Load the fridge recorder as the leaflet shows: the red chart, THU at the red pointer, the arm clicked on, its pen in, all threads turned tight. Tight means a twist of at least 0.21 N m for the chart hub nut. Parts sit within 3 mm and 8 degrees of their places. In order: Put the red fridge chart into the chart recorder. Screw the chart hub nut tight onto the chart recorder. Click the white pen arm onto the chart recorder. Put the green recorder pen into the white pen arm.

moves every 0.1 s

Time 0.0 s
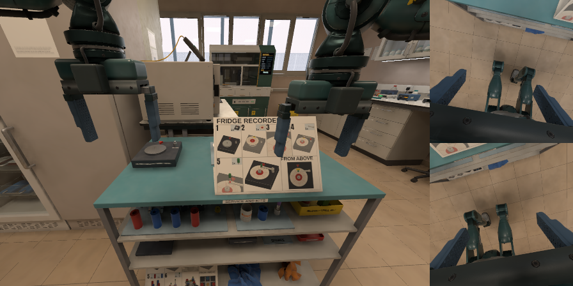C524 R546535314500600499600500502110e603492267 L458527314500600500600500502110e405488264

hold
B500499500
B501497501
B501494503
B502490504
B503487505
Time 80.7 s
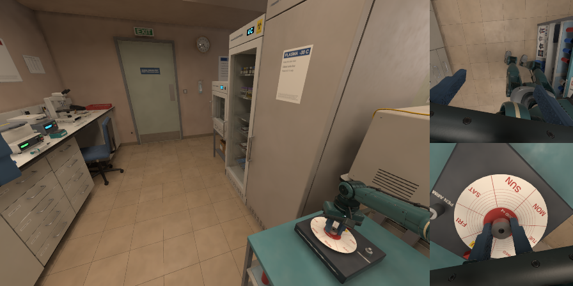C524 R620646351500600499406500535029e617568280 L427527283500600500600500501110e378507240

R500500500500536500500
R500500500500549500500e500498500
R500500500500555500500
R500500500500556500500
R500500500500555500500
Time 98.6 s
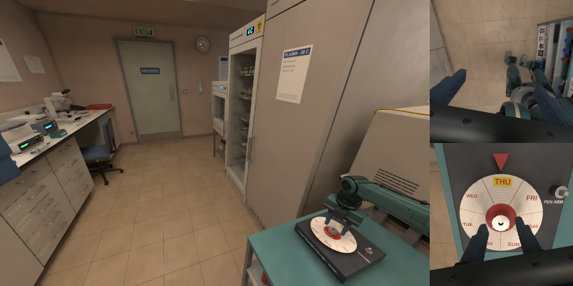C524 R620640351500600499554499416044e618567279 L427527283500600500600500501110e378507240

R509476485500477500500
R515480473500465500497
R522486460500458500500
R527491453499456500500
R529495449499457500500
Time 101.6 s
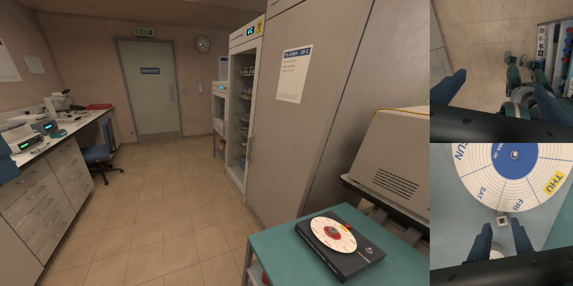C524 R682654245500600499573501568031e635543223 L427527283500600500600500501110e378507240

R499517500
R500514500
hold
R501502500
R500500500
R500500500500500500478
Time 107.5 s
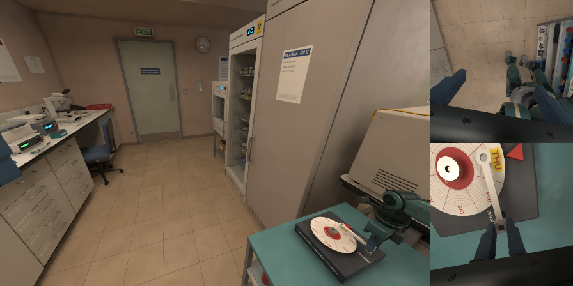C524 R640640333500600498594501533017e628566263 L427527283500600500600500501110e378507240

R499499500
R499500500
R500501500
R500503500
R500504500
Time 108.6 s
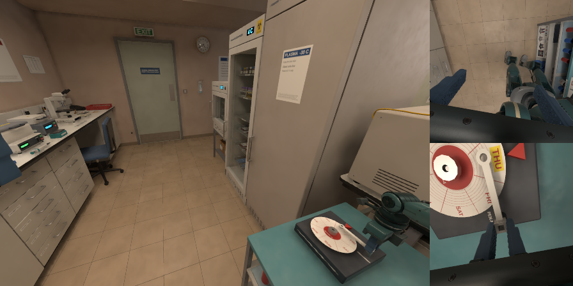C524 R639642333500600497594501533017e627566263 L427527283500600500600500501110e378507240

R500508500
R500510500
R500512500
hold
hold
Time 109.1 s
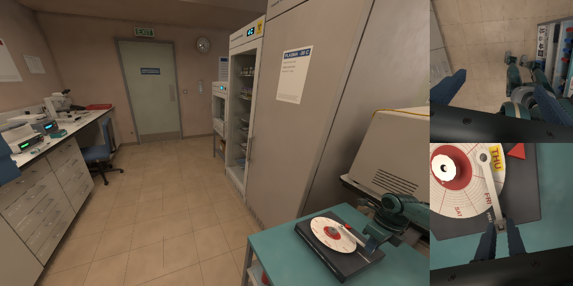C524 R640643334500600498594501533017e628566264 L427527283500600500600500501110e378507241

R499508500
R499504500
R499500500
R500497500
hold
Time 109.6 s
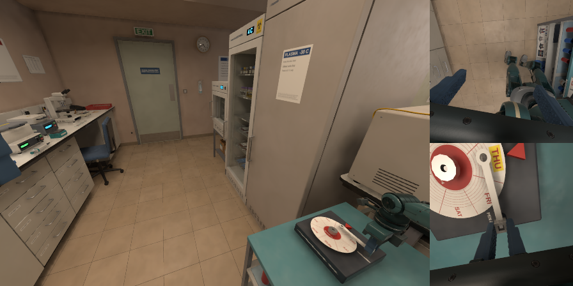C524 R639643333500600498594501533017e628566263 L427527283500600500600500501110e377507240

hold
R499498501500500500510
R499499500500500500519
R499500500
hold
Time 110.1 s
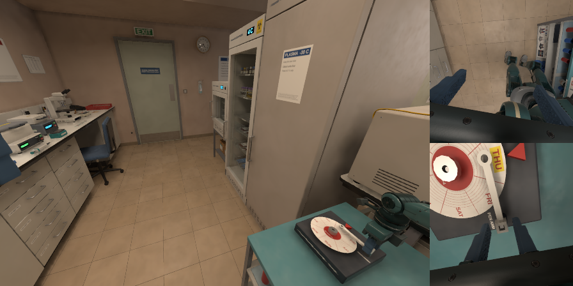C524 R639643333500600498594501533036e628566263 L427527283500600500600500501110e378507240

hold
hold
hold
R500492500
R500483500
R501471500
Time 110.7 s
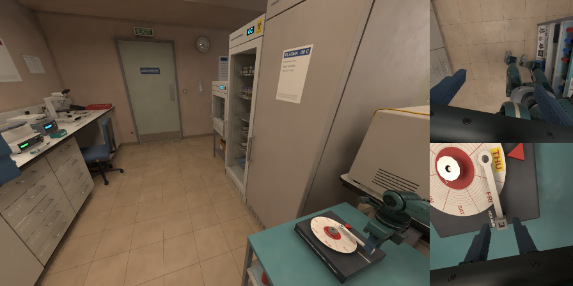C524 R639639333500600498594501533036e628564262 L427527283500600500600500501110e378507240

R501461499
R502452494
R503447488
R507446480
R510449472
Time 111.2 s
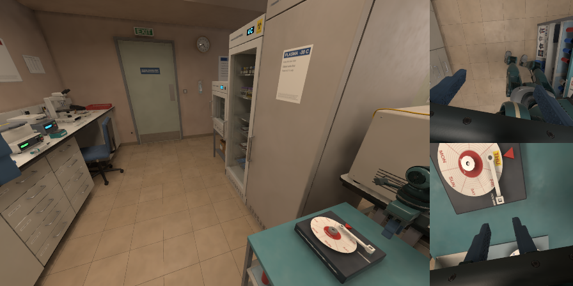C524 R641613328500600498594500533036e633555254 L427527283500600500600500501110e378507240

R513456463499502500500
R515463456499505500500
R517472451500510501500
R519481447500514501497
R520488444500516500500e496476450
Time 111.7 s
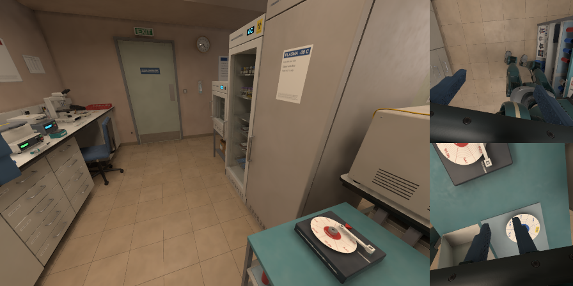C524 R650594304500600498598500520034e636541231 L427527283500600500600500501110e378507240

R519494443500517500500
R519499443500518500500
R520504442499519500500
R520508442500520500500
R520510444500520500500e483491464
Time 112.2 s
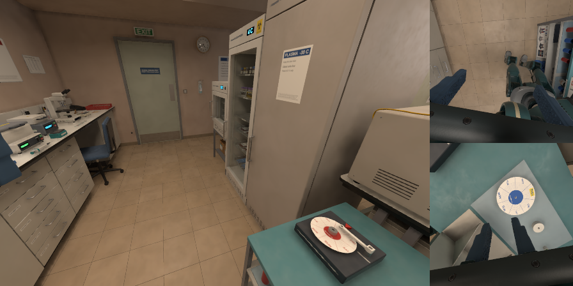C524 R660594275500600498599500489033e629530206 L427527283500600500600500501110e378507240

R520513445500520500500
R520516445500520500500
R519519446500520500500
R519521446500520500500
R518522447500520499500
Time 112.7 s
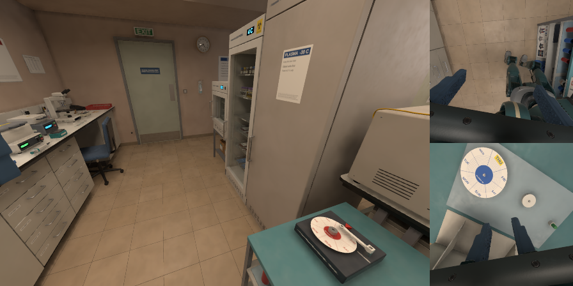C524 R672604242499600499586500448033e621529192 L427527283500600500600500501110e378507240

R518523448500520499500
R518526448500521500500
R518528449500522500500
R517530450500522500500
R516531451499522499500
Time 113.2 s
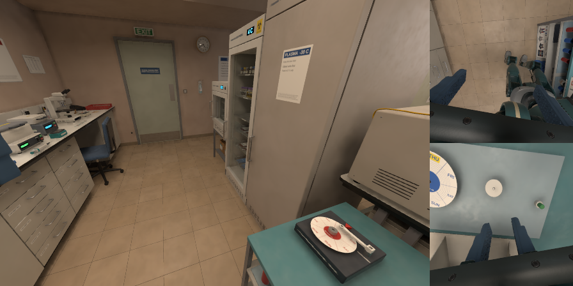C524 R682619214499600500558500419033e618535186 L427527283500600500600500501110e378507240

R516533453499523499500
R516535454500523500500
R514535461500522500500
R512533467500522499500
R508525480500518499500
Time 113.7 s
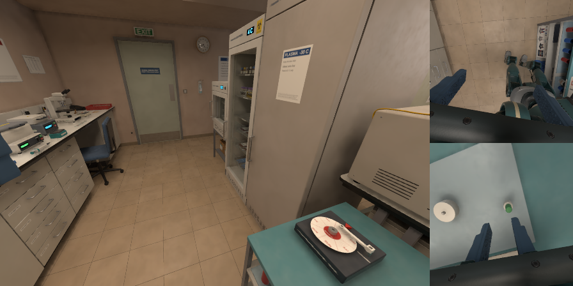C524 R690637191500600500519500402033e621551189 L427527283500600500600500501110e378507240

R504517489500512500500
R502508497499506500500
hold
hold
hold
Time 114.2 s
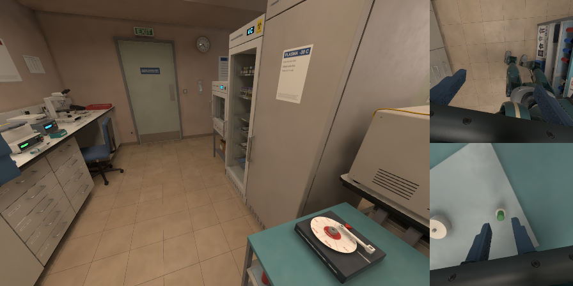C524 R691642188500600499507499400033e622556191 L427527283500600500600500501110e378507240

R500506500
R500512500
R500519501
R500522502e499523507
R500520501e499523507
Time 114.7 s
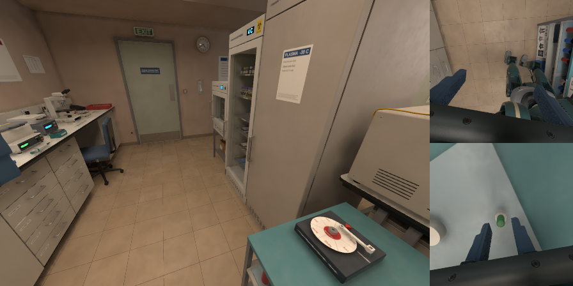C524 R691649189500600499508499400033e623563193 L427527283500600500600500501110e378507240

R499515500e499516506
R499507500
hold
hold
R500500500500499500474
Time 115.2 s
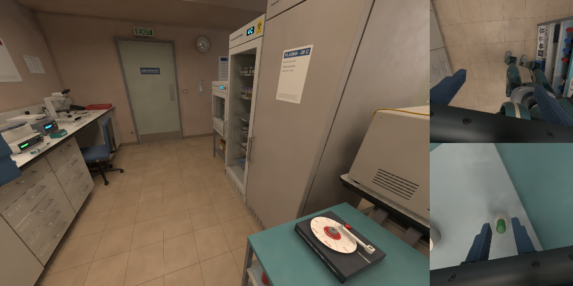C524 R691653189500600499508499400033e622567195 L427527283500600500600500501110e378507240

hold
hold
hold
hold
hold
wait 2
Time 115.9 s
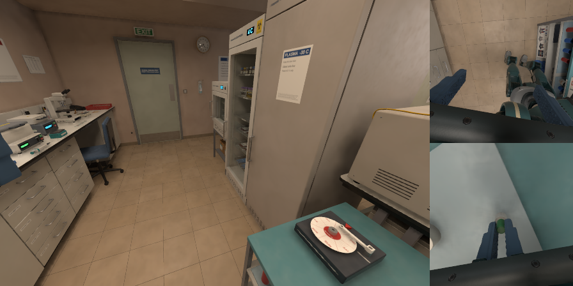C524 R691653189500600499509499400012e622567195 L427527283500600500600500501110e378507240

R500492500
R501484500e497492491
R500478502e495488488
R498475509
R493477525
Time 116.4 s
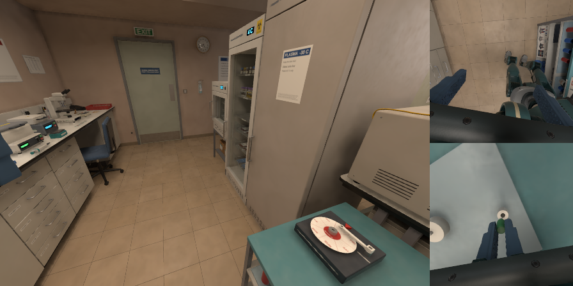C524 R691646190500600499508499400013e621561190 L427527283500600500600500501110e378507240

R487481540e496473488
R484484550e500473495
R482488556
R481490559
R481492558
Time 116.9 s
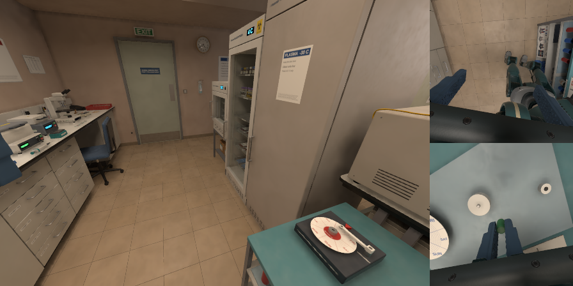C524 R682637214500600499508499400013e621549188 L427527283500600500600500501110e378507240

R482493559
R482493559501501500500
R481494559
R481494559e513499523
R481495560e514502527
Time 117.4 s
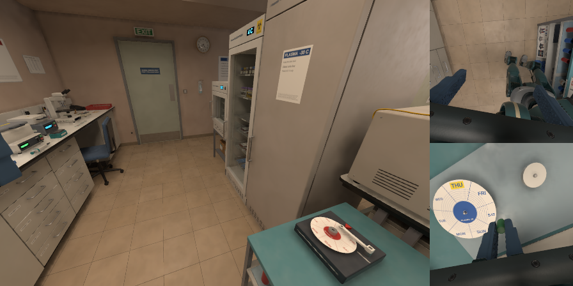C524 R671633249500600499508499400013e627545198 L427527283500600500600500502110e378507240

R481495559e514503530
R481495559e514504534
R481496559e513504537
R482496559e511504540
R481496560
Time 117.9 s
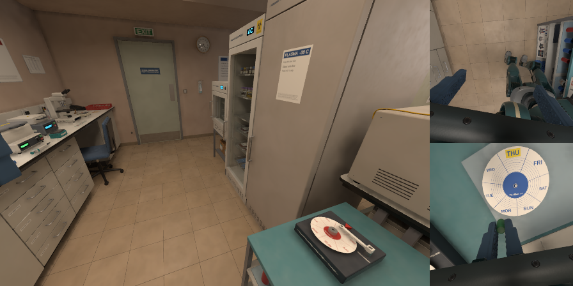C524 R660630282500600499508499400013e634547217 L427527283500600500600500501110e378507240

R481496559
R481497558501500500500
R481497559
R481497558
R481498558
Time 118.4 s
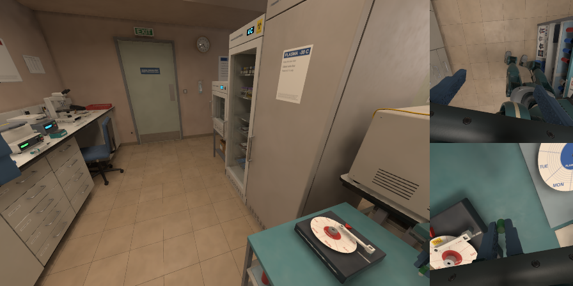C524 R650629314500600499507499400013e635549244 L427527283500600500600500501110e378507240

R481499559
R481500559e482502556
R481501559
R483502556501500500500
R485506549
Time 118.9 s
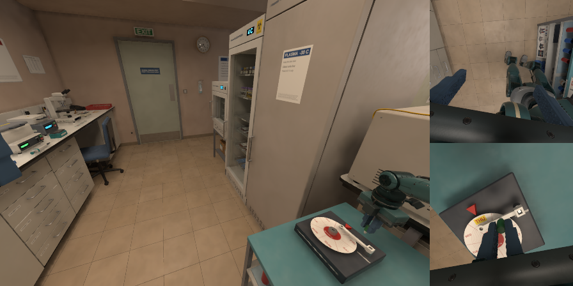C524 R640629343500600499508499400013e624552275 L427527283500600500600500501110e378507240

R489509535
R493511519
R498507507
hold
hold
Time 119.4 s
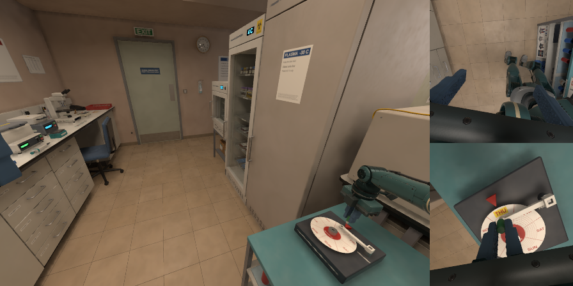C524 R635633356500600500507500400013e614557287 L427527283500600500600500501110e378507240

hold
R497501500
R493503500499500500500
R492504500
R492505500499500499500
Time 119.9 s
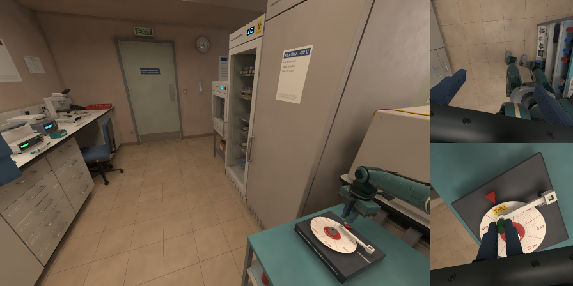C524 R633634356500600499507499400013e614557287 L427527283500600500600500501110e378507240

R495505499
R498505500
R500505500
R500506500
R500507500
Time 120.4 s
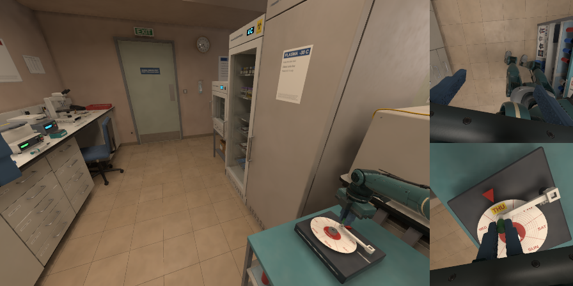C524 R632637356501600499507499400013e614558287 L427527283500600500600500501110e378507240

R500507500
R500507500
R501508499
R501507500
R501505500
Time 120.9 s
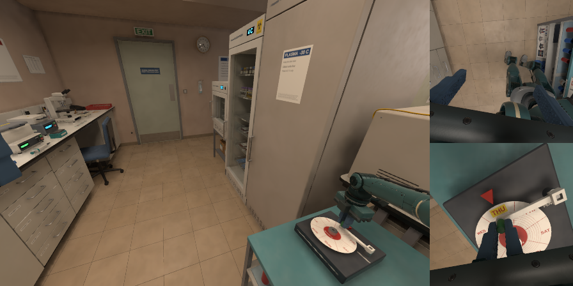C524 R632641356500600499507499400013e612561288 L427527283500600500600500501110e378507240

hold
hold
hold
R500501500500500500519
hold
R500501500
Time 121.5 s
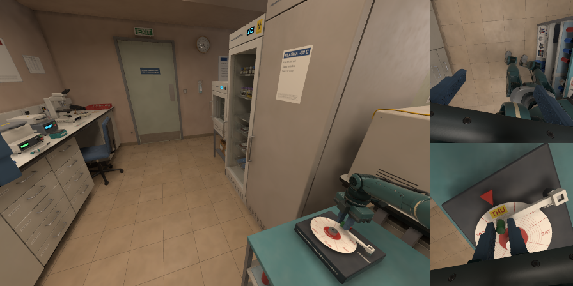C524 R632641356500600499507499400020e612561288 L427527283500600500600500501110e378507240

hold
hold
hold
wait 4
R500496500
R500490500
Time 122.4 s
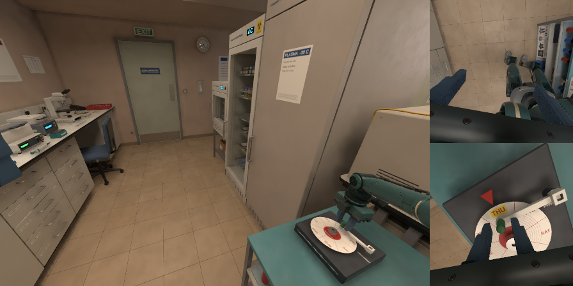C524 R632640356500600499507499400032e612561288 L427527283500600500600500501110e378507240

R500481500e506486498
R500472500
R500466500
R500463501
R500468501
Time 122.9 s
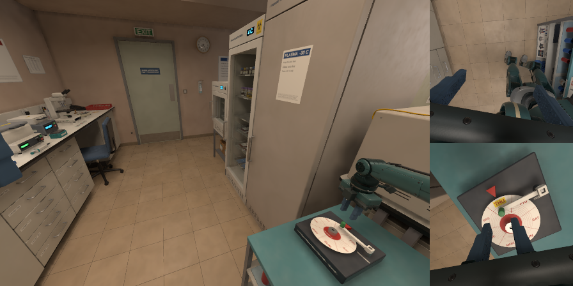C524 R632624356500600499507499400032e616552285 L427527283500600500600500501110e377507240

R500478500
R500488499
R500495500
hold
hold
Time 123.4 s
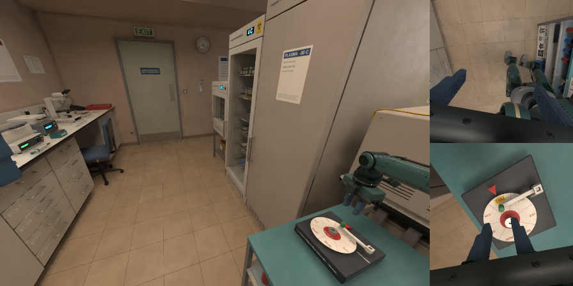C524 R632619356500600499507499400032e617550284 L427527283500600500600500501110e377507240

hold
hold
hold
hold
hold
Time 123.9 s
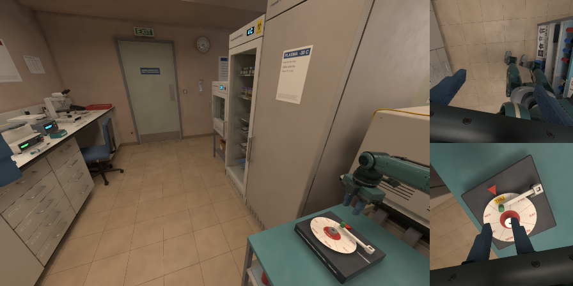C524 R632619356500600499507499400032e617550284 L427527283500600500600500501110e377507240

hold
hold
hold
hold
hold
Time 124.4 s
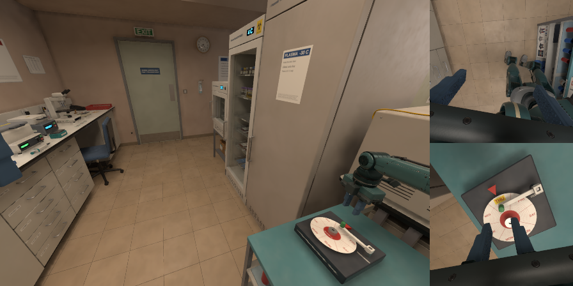C524 R632619356500600499507499400032e617550284 L427527283500600500600500501110e377507240

done
